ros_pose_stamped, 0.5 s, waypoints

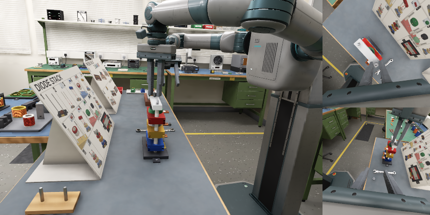R 534 -94 196, 8 74 -66, 99 -11 0, 56. L 653 108 199, 0 0 -100, 77 -64 0, 22. Camera 820 830 365, -25 -93 -29, -97 24 5
right_pose: {position: {x: 0.5336, y: -0.0939, z: 0.1957}, orientation: {x: -0.679, y: -0.609, z: -0.305, w: 0.274}}
right_gripper: {position: 0.0560}
left_pose: {position: {x: 0.6532, y: 0.1080, z: 0.1988}, orientation: {x: -0.904, y: -0.427, z: 0.000, w: 0.002}}
left_gripper: {position: 0.0220}

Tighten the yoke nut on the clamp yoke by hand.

right_pose: {position: {x: 0.5335, y: -0.0936, z: 0.1957}, orientation: {x: -0.679, y: -0.609, z: -0.305, w: 0.273}}
left_pose: {position: {x: 0.6528, y: 0.1082, z: 0.1986}, orientation: {x: -0.779, y: -0.627, z: -0.001, w: 0.002}}
left_gripper: {position: 0.0000}
